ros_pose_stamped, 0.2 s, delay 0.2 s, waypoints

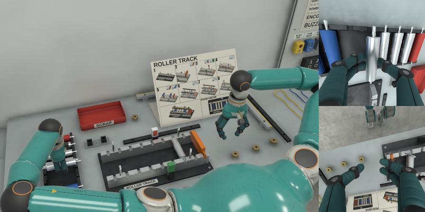R 358 -155 172, 0 1 -100, 17 98 1, 35, tips 0 -26 145, 12 26 146, -12 26 146. L 494 466 72, 26 0 -97, 97 -2 26, 22, tips 0 20 145, 12 -19 146, -12 -19 146. Base. Camera -404 377 1003, 75 -25 -62, -31 -95 0
right_pose: {position: {x: 0.3576, y: -0.1550, z: 0.1720}, orientation: {x: -0.086, y: -0.996, z: -0.005, w: 0.002}}
right_gripper: {position: 0.0350}
right_thumb: {thumb_x: 0.0000, thumb_y: -0.0264, thumb_z: 0.1448}
right_index: {index_x: 0.0115, index_y: 0.0258, index_z: 0.1464}
right_middle: {middle_x: -0.0115, middle_y: 0.0257, middle_z: 0.1464}
left_pose: {position: {x: 0.4940, y: 0.4657, z: 0.0721}, orientation: {x: 0.708, y: 0.694, z: 0.094, w: 0.091}}
left_gripper: {position: 0.0221}
left_thumb: {thumb_x: 0.0000, thumb_y: 0.0198, thumb_z: 0.1447}
left_index: {index_x: 0.0115, index_y: -0.0192, index_z: 0.1463}
left_middle: {middle_x: -0.0115, middle_y: -0.0194, middle_z: 0.1459}
base: {forward: 0.0000, left: 0.0000, turn_left: 0.000}

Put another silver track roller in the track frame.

right_pose: {position: {x: 0.3586, y: -0.1547, z: 0.1714}, orientation: {x: -0.092, y: -0.996, z: -0.001, w: 0.003}}
right_thumb: {thumb_x: 0.0000, thumb_y: -0.0272, thumb_z: 0.1447}
right_index: {index_x: 0.0115, index_y: 0.0251, index_z: 0.1464}
right_middle: {middle_x: -0.0115, middle_y: 0.0250, middle_z: 0.1463}
left_pose: {position: {x: 0.4819, y: 0.3645, z: 0.1221}, orientation: {x: 0.829, y: 0.550, z: 0.057, w: 0.082}}
left_gripper: {position: 0.0073}
left_thumb: {thumb_x: 0.0000, thumb_y: 0.0046, thumb_z: 0.1387}
left_index: {index_x: 0.0115, index_y: -0.0058, index_z: 0.1417}
left_middle: {middle_x: -0.0115, middle_y: -0.0089, middle_z: 0.1425}
base: {forward: -0.0001, left: -0.0005, turn_left: 0.000}
